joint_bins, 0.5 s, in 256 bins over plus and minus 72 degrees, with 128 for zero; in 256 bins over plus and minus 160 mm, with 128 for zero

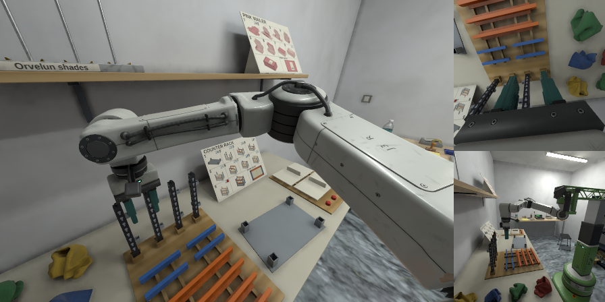R joints 32 104 -95 100 104 -83 66, 879 101 301, -1 0 -100, -1 100 0, 42. Torso joints 489. Base. Head -41 26. Camera 512 135 622, 68 -59 -44, -66 -75 0

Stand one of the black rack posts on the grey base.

95 122 125 70 127 119 104 115 128 128 128 128 128 128
